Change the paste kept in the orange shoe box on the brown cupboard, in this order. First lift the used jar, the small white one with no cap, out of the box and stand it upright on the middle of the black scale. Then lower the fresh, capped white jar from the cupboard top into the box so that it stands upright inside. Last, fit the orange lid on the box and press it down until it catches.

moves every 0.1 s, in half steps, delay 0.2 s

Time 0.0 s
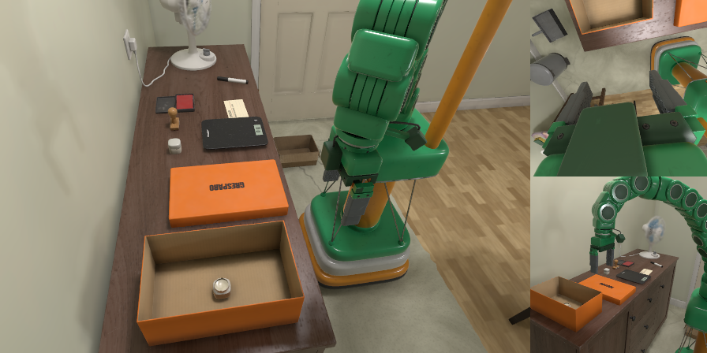C544 R537616349500600500483500599094e568538409

hold
R494506499
R483512499499500502495
R461526497500500504500
R441540494498500508495
R426550491497500510500
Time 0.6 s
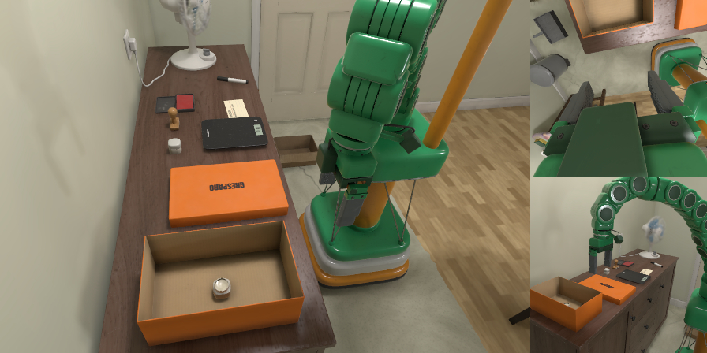C544 R531621348498600500483499599084e565540407

R418552490497498510496
R414552490497498512500
R413552492497500512495
R414554490497500512500
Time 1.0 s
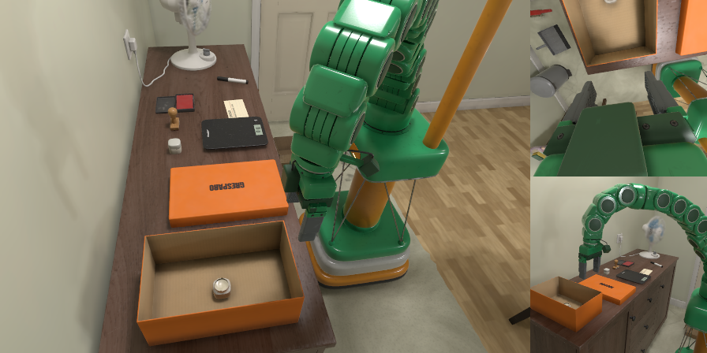C544 R516631346492600499483499598080e556549404

R414554490496500513496
R416550491496500513500
R422550492497500512500
R435540493497498510500
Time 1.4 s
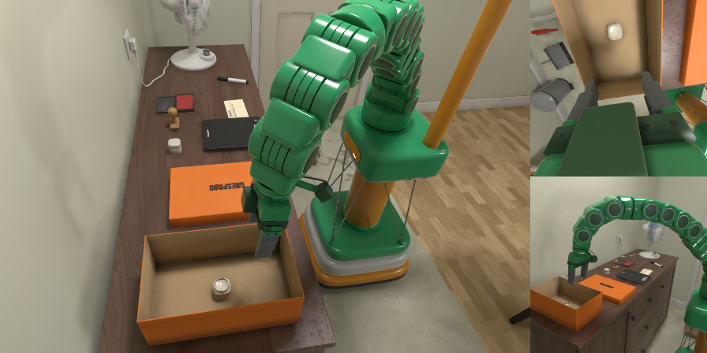C544 R498643344484599498483499599071e546560400

R456526494
R475514497497500505500
hold
hold
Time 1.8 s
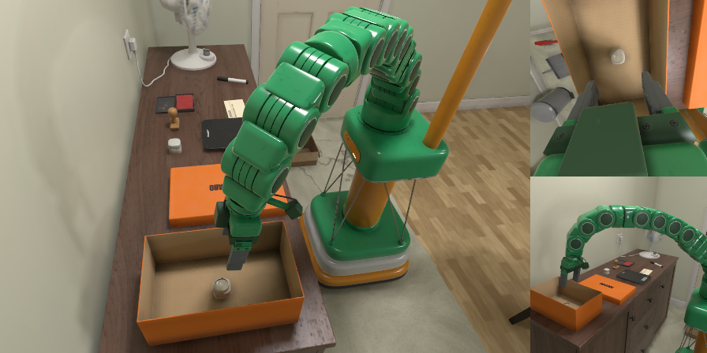C544 R488650343480598497482500598071e541567398

hold
R500502500
R496512498
R492526498
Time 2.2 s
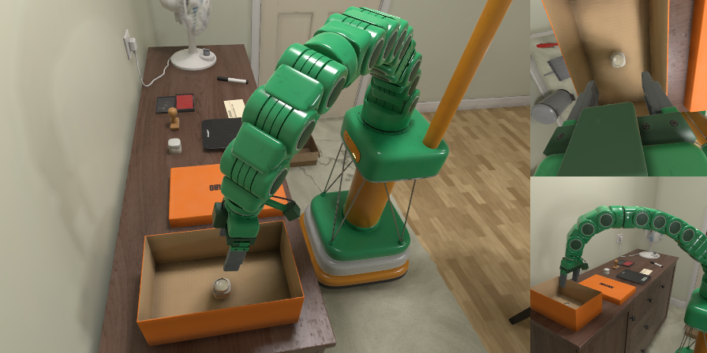C544 R488650343479598496482500598071e541567399

R488550497500502500500
R484570497
R482580496498502499500
R484580497
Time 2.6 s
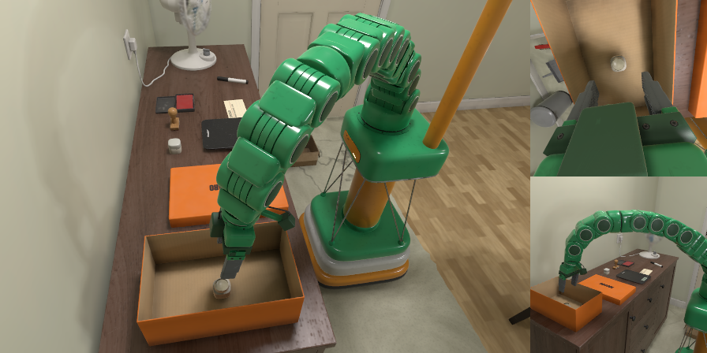C544 R485662342479598497484500599071e538574396

R490578497
R495572497
R498558499
R500542500
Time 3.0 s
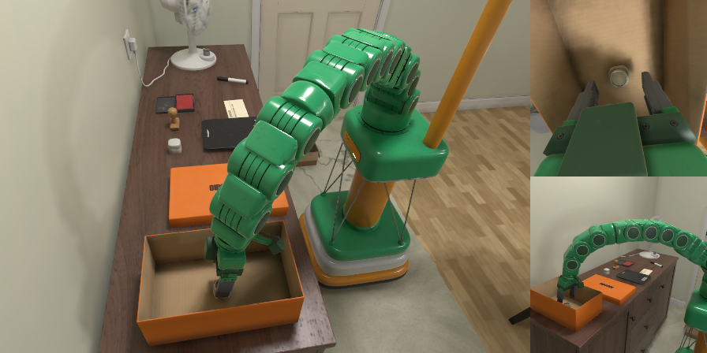C544 R482677342480598497484500599071e534584394

R500524500
R499512497
R499504497
R500500500500500500460
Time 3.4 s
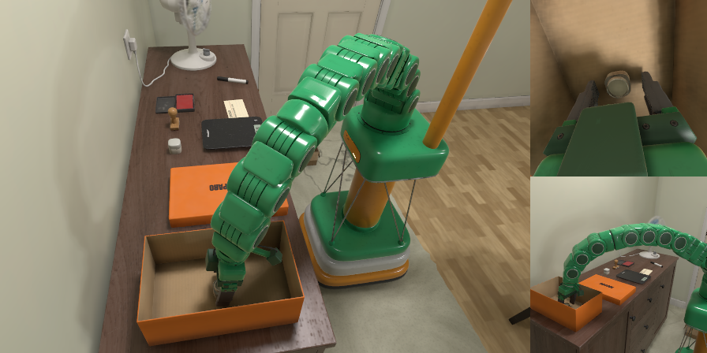C544 R482684342480598496484500599071e533588393

R500498500500500500460
R500500500500500500460
R500500500500500500460
R500498500500500500461
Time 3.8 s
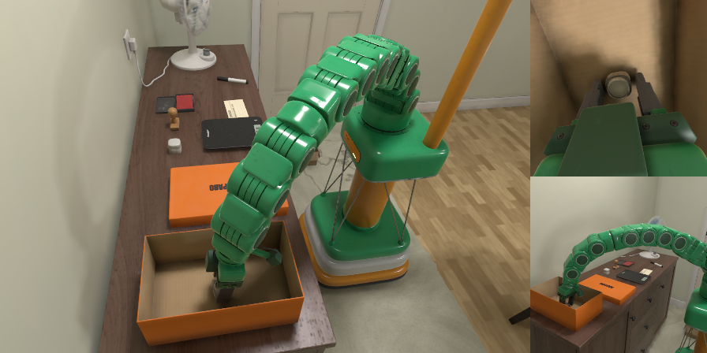C544 R482684342480598497484500599039e533589393

hold
R500498500
R500490500
R500476500
R502456501
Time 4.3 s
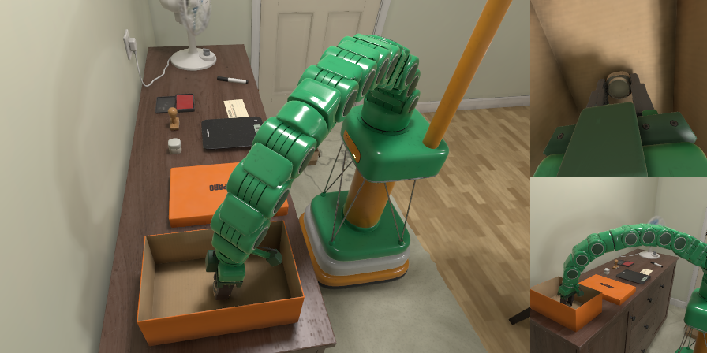C544 R482683342480598497484500599038e533588393

R504436500
R508418502
R513410504
R516408503
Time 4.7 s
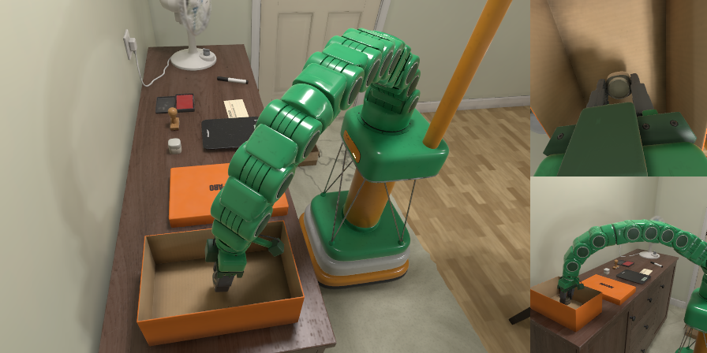C544 R483670342479598496484501599038e535579395

R516414503
R513436504
R508458502
R504480502
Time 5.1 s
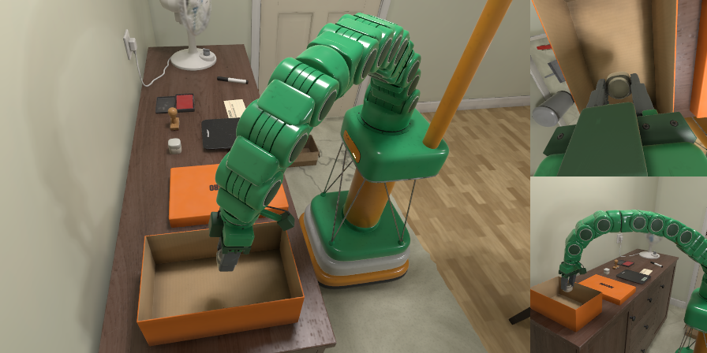C544 R486652342480598496484501599038e539569398

hold
hold
hold
R499500517
R498500537
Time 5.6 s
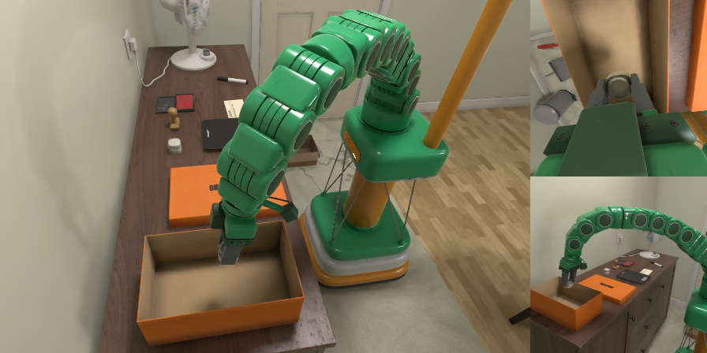C544 R487650343480598496484500599038e540568398

R497500567
R494498590
R493496607
R494498610
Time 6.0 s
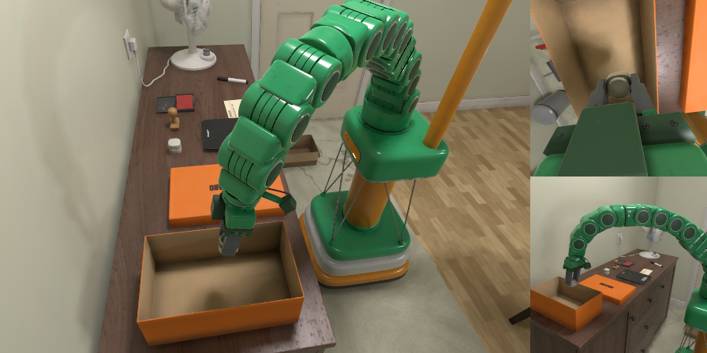C544 R486650353479598496484501599038e541560408

R493500612
R492504614e491466580
R490510613
R493514612
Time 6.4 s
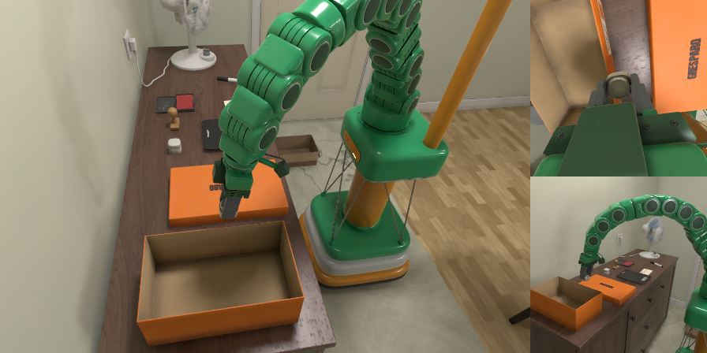C544 R484650378479598496484501599038e540551425

R490516613
R493522612
R489518610
R491520611
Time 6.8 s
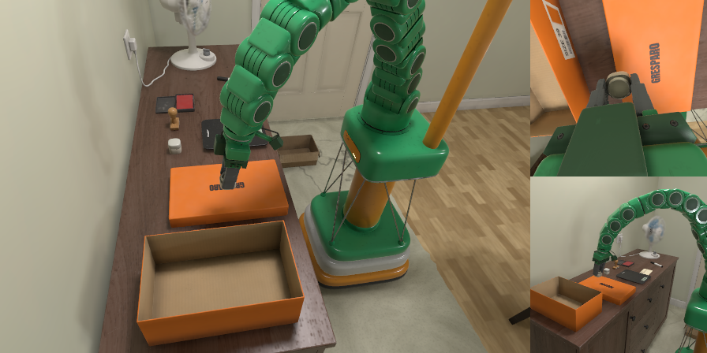C544 R482655405479598496484501599038e537547442

R491522611
R491522611502500501500
R491518611
R493520612
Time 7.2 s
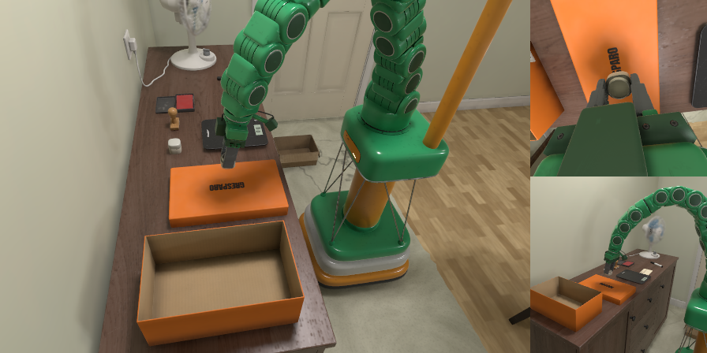C544 R481659426480598496484501599038e534546459

R491520611
R493522612
R493522612
R491520611
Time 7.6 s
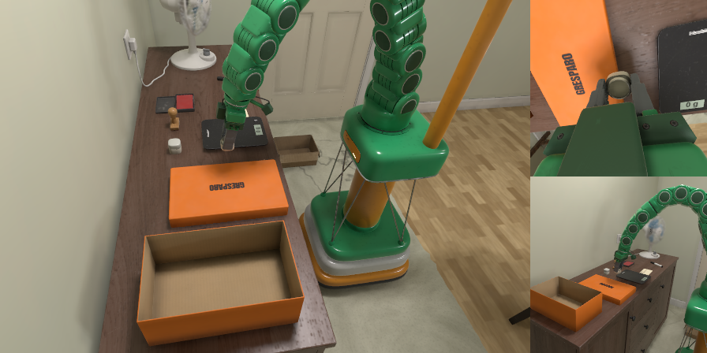C544 R479664453479598496484501599038e531547477

R491524607
R492532600
R493542588
R497546572
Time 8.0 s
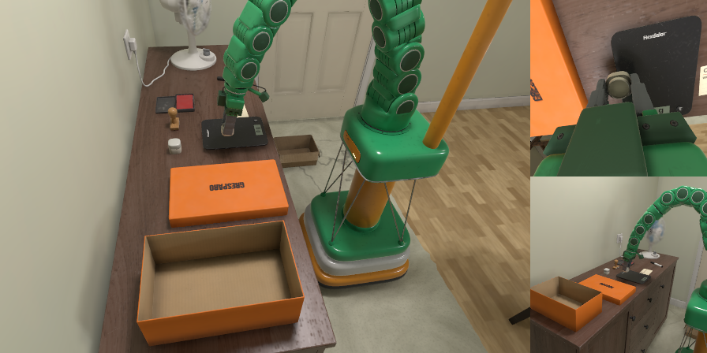C544 R477669473479598496484501599038e528550495

R497542547
R499536526
R497524510
R499512502
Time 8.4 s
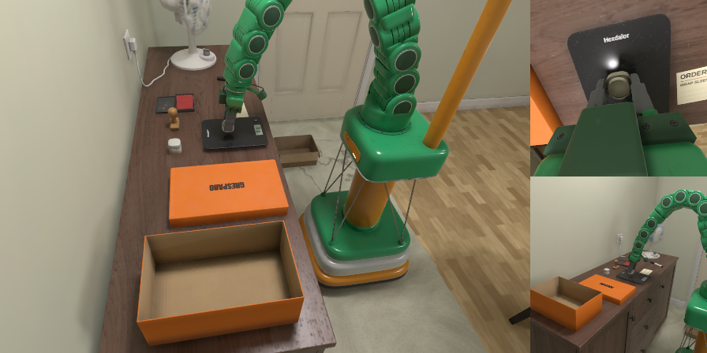C544 R476679487480598496484501599038e523556502

hold
hold
R500500500
hold
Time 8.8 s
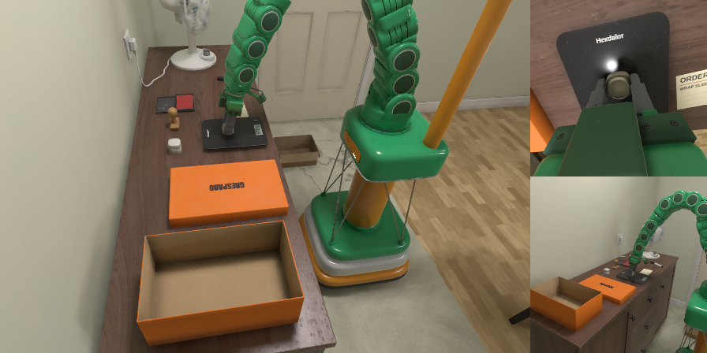C544 R476681488479598496484500599038e522557502

hold
hold
hold
hold
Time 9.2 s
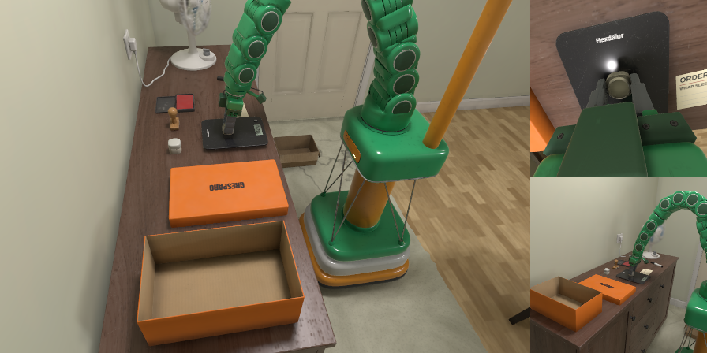C544 R476681488479598496484500599038e522556502

hold
hold
R500500500500500500532
hold
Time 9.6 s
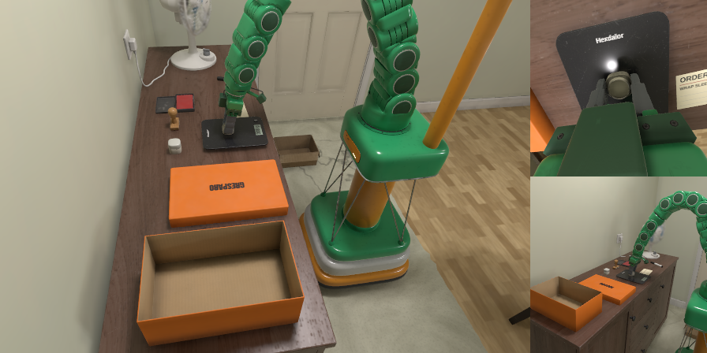C544 R476681488479598496484500599038e522556502

hold
hold
hold
hold
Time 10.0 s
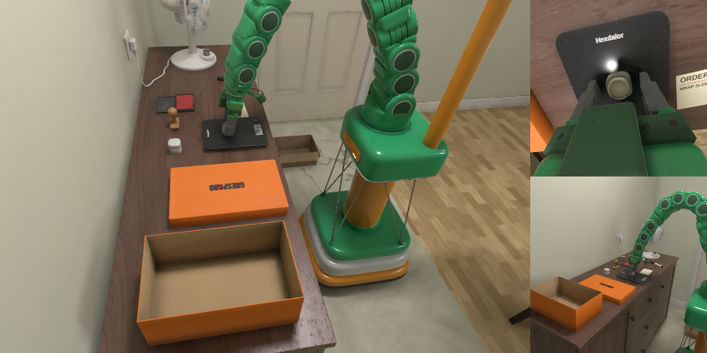C544 R476681488479598496484500599070e522557502

R500496500
R500486500
R496474498
R485462490
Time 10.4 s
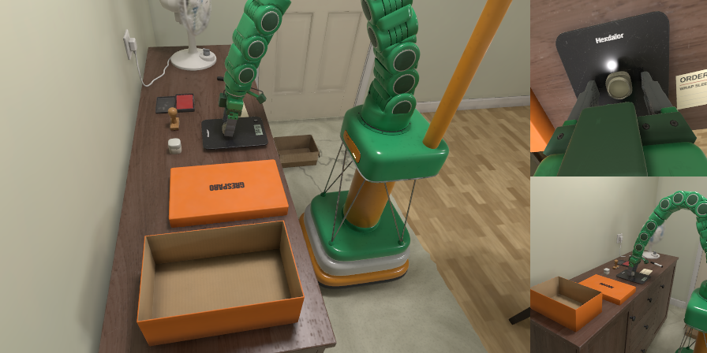C544 R476679488479598496484500599070e523556502

R470456484
R448468470
R427484458
R411492449502500501500
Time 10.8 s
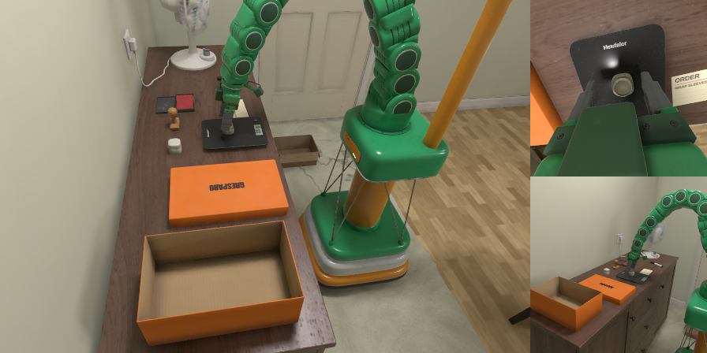C544 R469671484480598496484501599070e522552501

R406498446
R410502448
R416498453
R439502464
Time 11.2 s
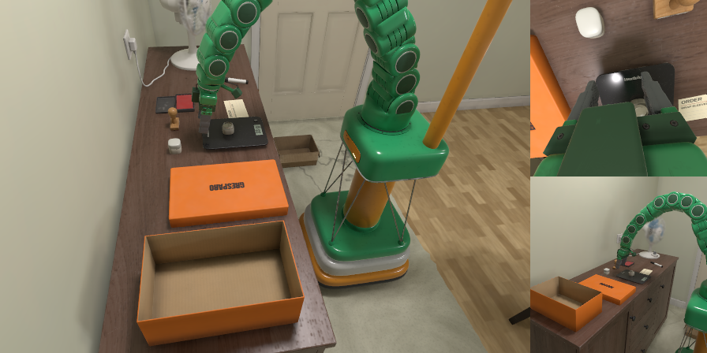C544 R452670474480598497484500599070e510558492

R460502477
R479500488
hold
hold
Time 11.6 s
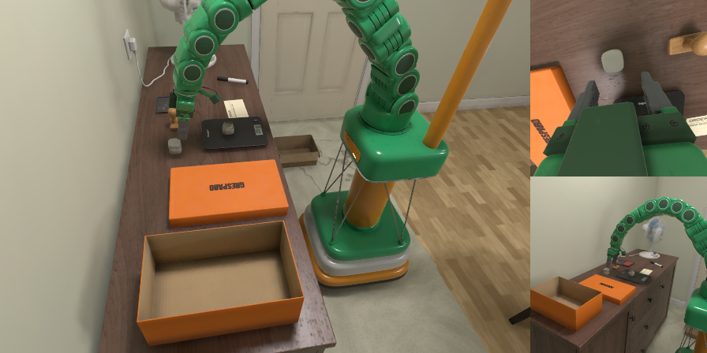C544 R440670467480598497484500599070e504562486

hold
R492510498
R485522495
R477536491
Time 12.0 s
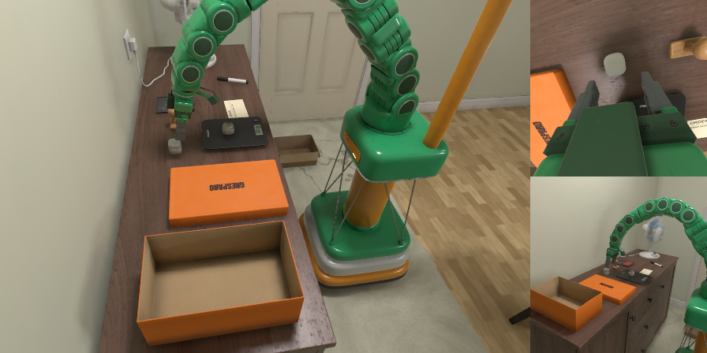C544 R439671467479598497484500599070e504563486

R471546491500500500500
R475546492
R484542497
R492532498
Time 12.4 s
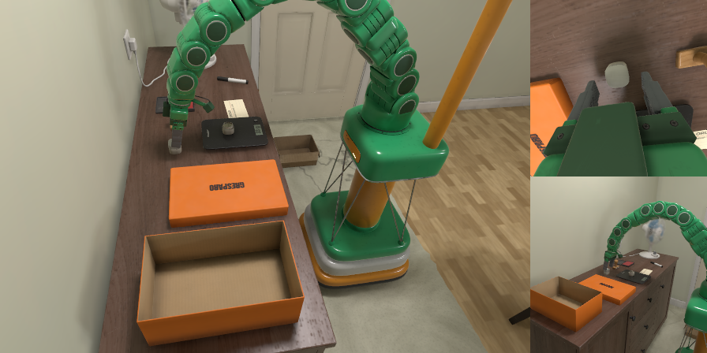C544 R435679465480598497484500599070e498571483

R496518500
R498506499
R500502500
R500500500500500500460
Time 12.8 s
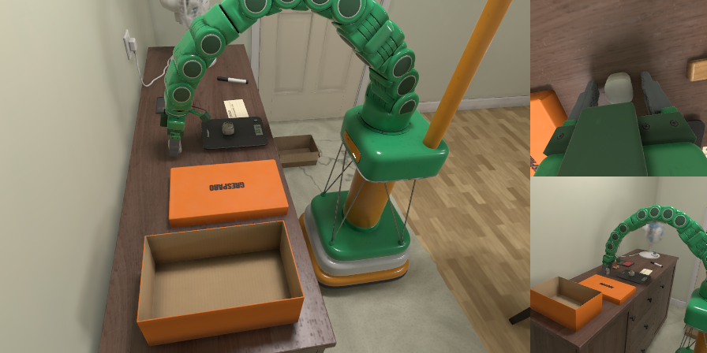C544 R433685465480598497484500599070e496575482

R500498500500500500460
R500498500500500500460
R500498500500500500460
R500500500500500500460
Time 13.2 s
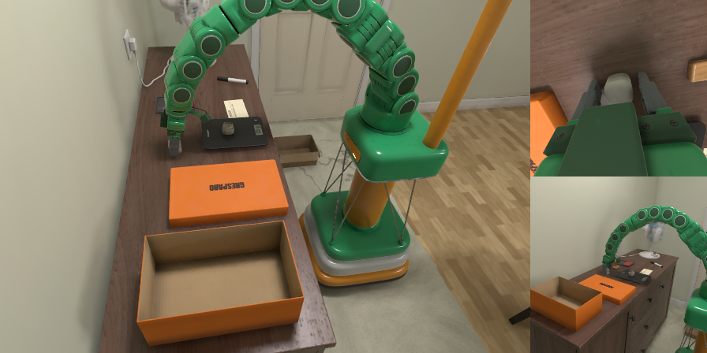C544 R433685465480598497484500599040e496575482

hold
R500498500
R500488500
R501474498
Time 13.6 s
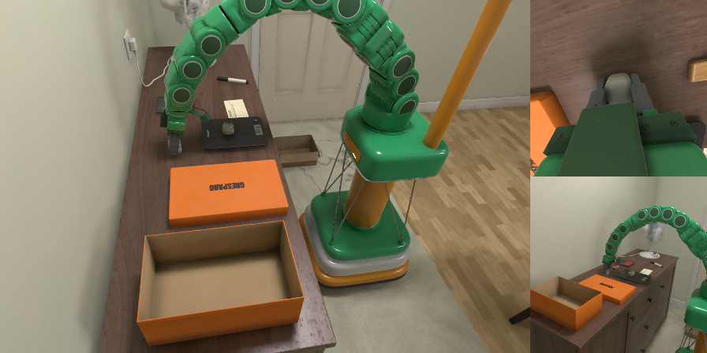C544 R433685465480598497484500599039e496575482

R503454493
R506438483
R511430468
R518434458
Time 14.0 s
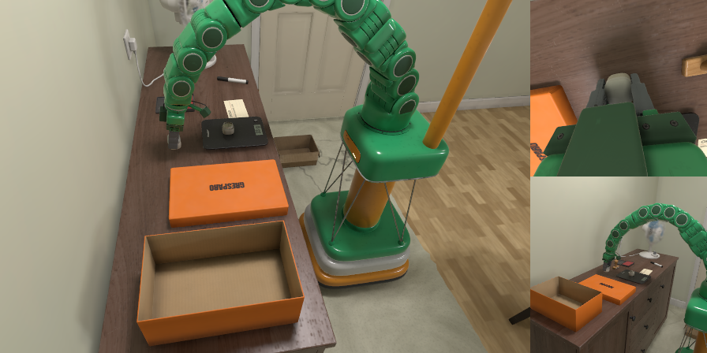C544 R434674462479598497484500599039e499568482

R517450459
R512466470
R508484484
R503494495
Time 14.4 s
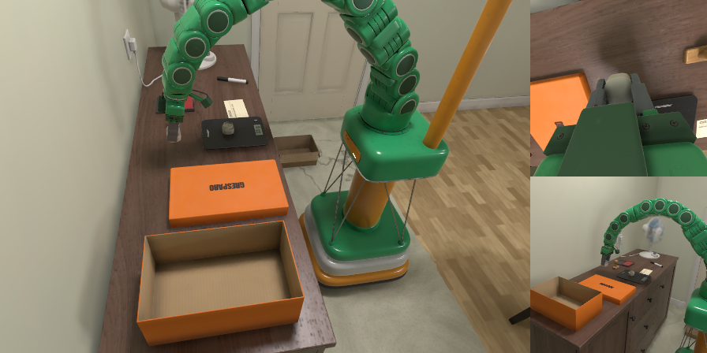C544 R437664455479598497484500599039e504561476

hold
hold
R506498487
R515494469
R526488446
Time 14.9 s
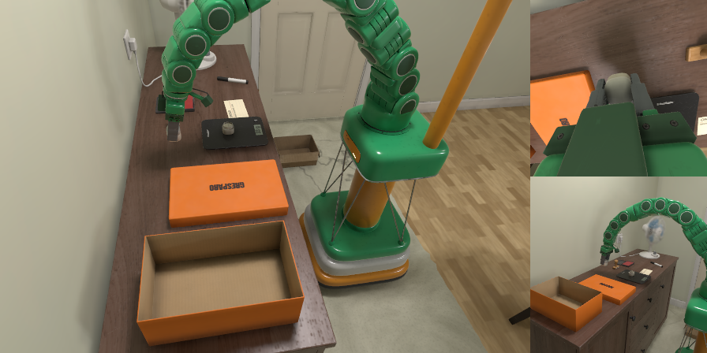C544 R438664453480598497484500599039e505560475

R534482425
R539480410
R542480403
R545480402
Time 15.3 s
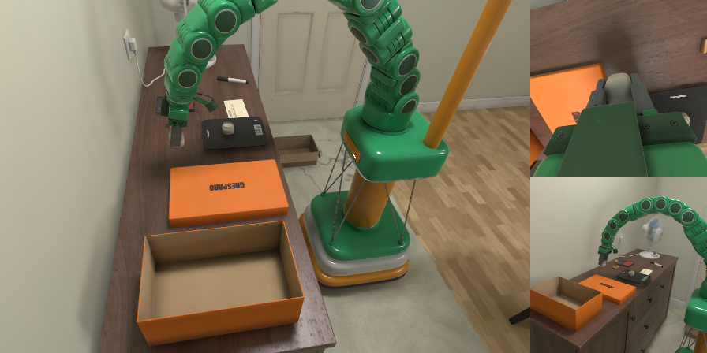C544 R444661441479598497484499599039e510557464

R545478402
R543478401
R542480403
R542480403
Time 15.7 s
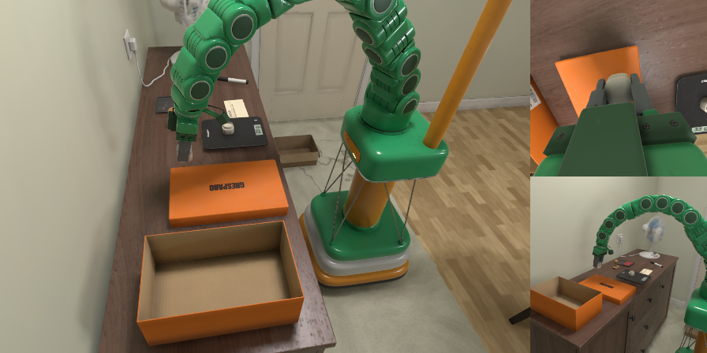C544 R453656420480598498484499599039e518555448

R542478403497500501500
R543478401
R545482402
R545488402
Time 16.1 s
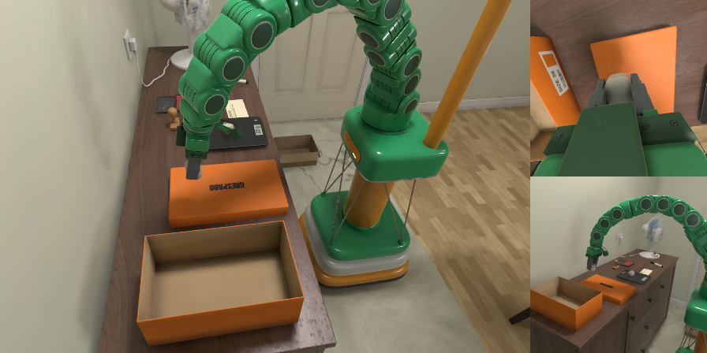C544 R463652398479598497484500599039e526554434

R543492401
R543496401
R545500402
R545504402
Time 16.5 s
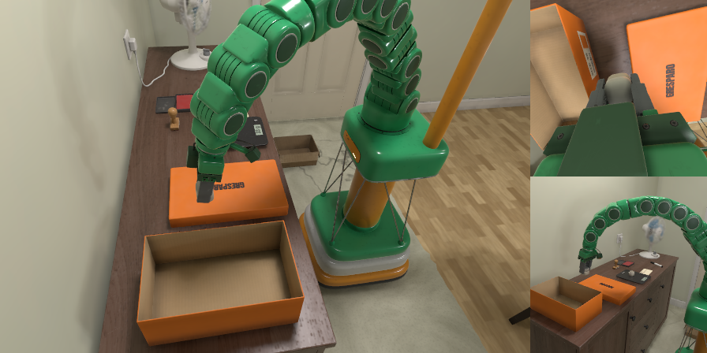C544 R474649374479598497484499599039e533557419

R543502401
R540502406
R536500415
R529502439
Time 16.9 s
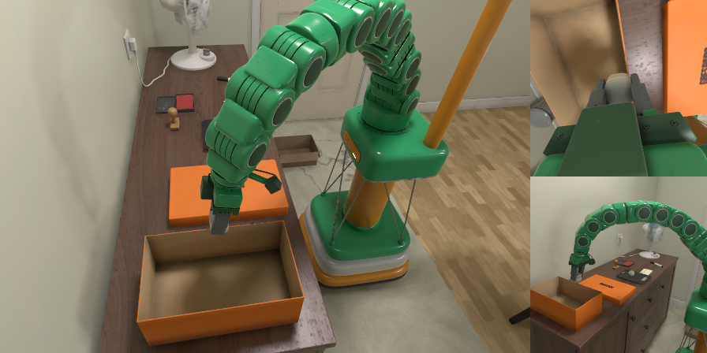C544 R482650355479598497484499599039e538563405

R517498459
R507502481
hold
hold
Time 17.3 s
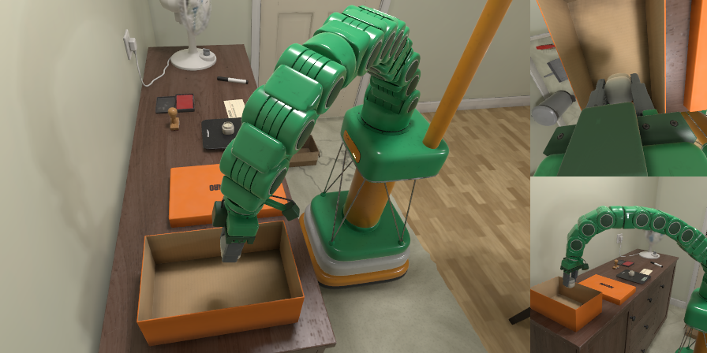C544 R488650343479598497484500599039e540568399

hold
R497512501
R494530499
R487554498
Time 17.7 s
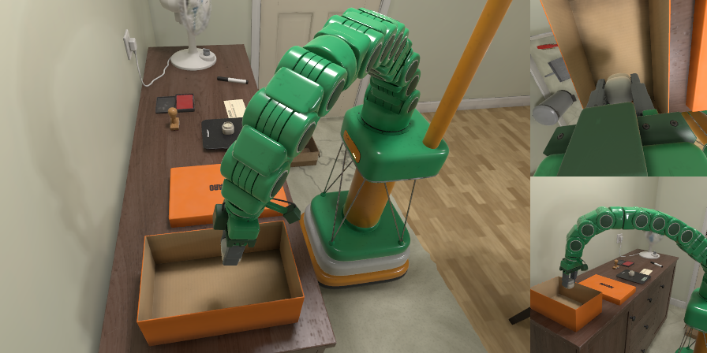C544 R488651343479598497484500599039e540568398

R483572499
R483582499
R486584498e485546484
R489580499
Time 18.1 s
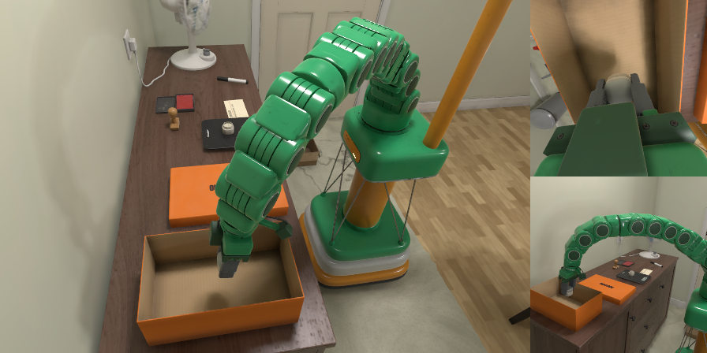C544 R485666342479598497484500599039e536577396

R496570500
R497550501
R498534499
R498520499
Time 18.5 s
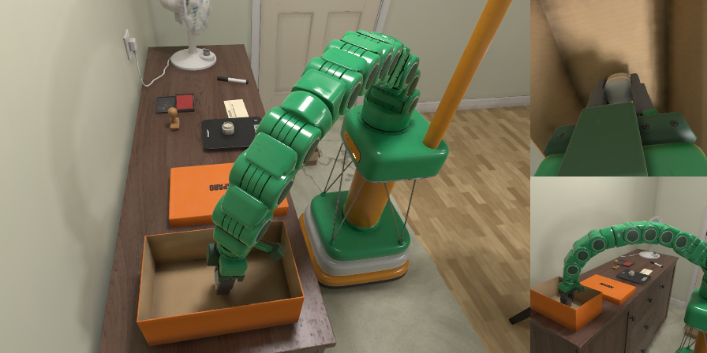C544 R483682342479598497484500599039e534586393

R500510500
hold
R500500500
hold
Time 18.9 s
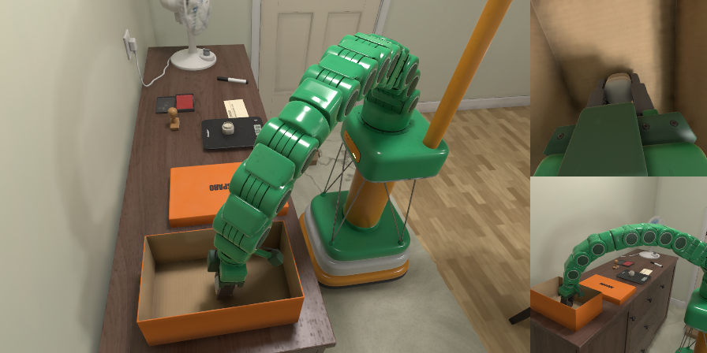C544 R483685342479598497484500599039e534588393

hold
R500498500500500500525
hold
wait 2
R500498500
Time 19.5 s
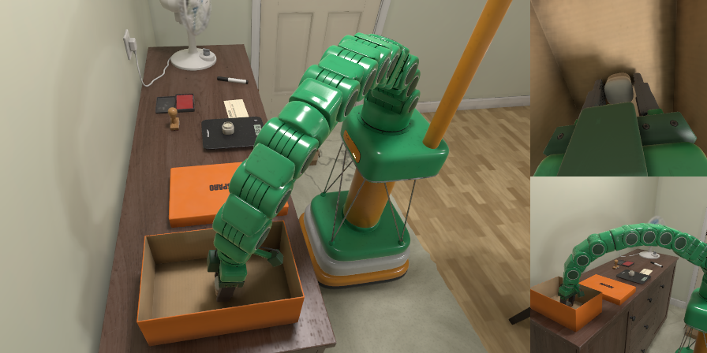C544 R483684342479598497484500599064e534588393

R500488500
R502472501
R504448502
R506428501
